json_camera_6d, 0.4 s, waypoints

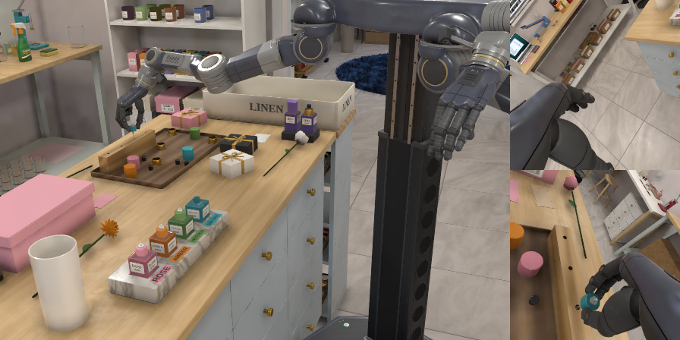R -411 -147 1915, 2 92 40, -88 20 -43, 17, tips 15 30 124, 24 63 125, 6 63 126, -10 41 62, -21 39 56. L 361 -51 1042, 3 91 41, 75 -29 59, 96, tips 15 12 123, 21 -106 124, 4 -106 125, -13 -107 122, -28 -104 102. Base. Camera 737, -3 -91 -40
{"right": {"position": [-0.411, -0.147, 1.915], "rotation": [0.477, 0.340, -0.811, -0.879, 0.202, -0.432], "gripper": 0.017, "thumb": [0.015, 0.030, 0.124], "index": [0.024, 0.063, 0.125], "middle": [0.006, 0.063, 0.126], "ring": [-0.010, 0.041, 0.062], "little": [-0.021, 0.039, 0.056]}, "left": {"position": [0.361, -0.051, 1.042], "rotation": [-0.657, -0.286, 0.698, 0.753, -0.291, 0.590], "gripper": 0.096, "thumb": [0.015, 0.012, 0.123], "index": [0.021, -0.106, 0.124], "middle": [0.004, -0.106, 0.125], "ring": [-0.013, -0.107, 0.122], "little": [-0.028, -0.104, 0.102]}, "base": [0.000, 0.000, 0.000]}

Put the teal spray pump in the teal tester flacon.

{"right": {"position": [-0.391, -0.203, 1.841], "rotation": [0.534, 0.327, -0.780, -0.845, 0.223, -0.485], "gripper": 0.002, "thumb": [0.016, 0.045, 0.120], "index": [0.023, 0.056, 0.124], "middle": [0.006, 0.055, 0.123], "ring": [-0.010, 0.041, 0.058], "little": [-0.021, 0.040, 0.054]}, "left": {"position": [0.361, -0.051, 1.042], "rotation": [-0.657, -0.288, 0.697, 0.753, -0.291, 0.590], "gripper": 0.096, "thumb": [0.015, 0.012, 0.123], "index": [0.021, -0.106, 0.124], "middle": [0.004, -0.106, 0.125], "ring": [-0.013, -0.107, 0.122], "little": [-0.028, -0.104, 0.102]}, "base": [0.000, 0.000, 0.000]}
